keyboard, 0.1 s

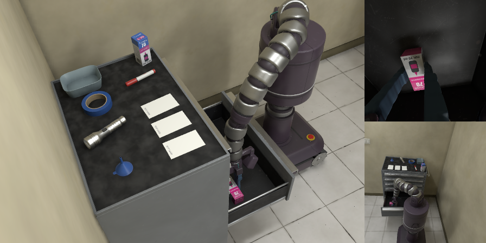R 142 1516 924, 8 99 -15, 91 0 42, 48. Camera 1910, -6 74 67, 100 8 0

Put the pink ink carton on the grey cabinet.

> x10
